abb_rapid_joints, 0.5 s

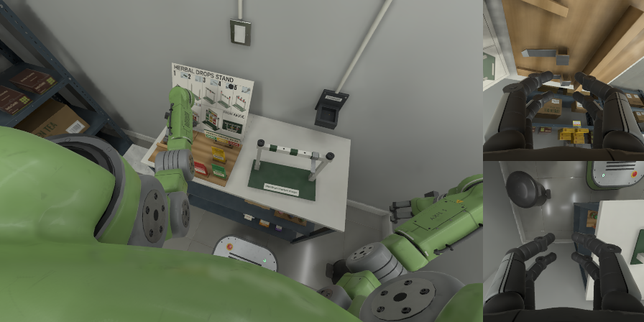R joints 40 -15 73 53 122 145 -7, 399 -465 150, 0 0 -100, 0 100 0, 25, tips 18 -20 147, 18 20 147, -18 21 147, -18 -20 146. L joints 26 14 42 38 119 108 134, 506 529 77, -13 43 -89, -96 -27 1, 32, tips 19 24 147, 18 -24 147, -18 -24 147, -18 24 147. Torso joints 800. Base. Head 19 61. Camera 96 22 789, 46 16 -87, 33 -94 0
T_ROB_R: MoveAbsJ [40.0,-15.3,73.2,53.4,122.3,144.7,-7.3], vmax, fine, tool0;
T_ROB_R: g_MoveTo 24.5;
T_ROB_R: Set_thumb [18.1,-20.2,146.9];
T_ROB_R: Set_index [18.4,20.3,146.7];
T_ROB_R: Set_middle [-18.4,20.7,146.6];
T_ROB_R: Set_ring [-18.4,-20.0,146.5];
T_ROB_L: MoveAbsJ [26.1,14.1,42.1,37.6,119.0,108.1,134.1], vmax, fine, tool0;
T_ROB_L: g_MoveTo 32.3;
T_ROB_L: Set_thumb [18.5,24.2,146.7];
T_ROB_L: Set_index [18.4,-24.0,146.9];
T_ROB_L: Set_middle [-18.4,-23.6,146.9];
T_ROB_L: Set_ring [-18.4,23.9,146.9];
Set_torso [799.9];
Set_base [0.0,0.0,0.0];
Set_head [19.1,60.8];

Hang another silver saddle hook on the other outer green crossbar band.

T_ROB_R: MoveAbsJ [40.0,-15.2,73.1,53.3,122.3,144.6,-7.3], vmax, fine, tool0;
T_ROB_R: g_MoveTo 24.9;
T_ROB_R: Set_thumb [18.1,-19.6,146.2];
T_ROB_R: Set_index [18.4,20.6,146.8];
T_ROB_R: Set_middle [-18.4,21.0,146.7];
T_ROB_R: Set_ring [-18.4,-20.3,146.6];
T_ROB_L: MoveAbsJ [25.7,15.6,38.1,37.3,120.7,104.5,138.3], vmax, fine, tool0;
T_ROB_L: Set_thumb [18.5,23.7,146.7];
T_ROB_L: Set_index [18.4,-24.1,146.8];
T_ROB_L: Set_middle [-18.4,-23.7,146.8];
T_ROB_L: Set_ring [-18.4,24.0,146.9];
Set_base [-0.1,0.0,0.0];
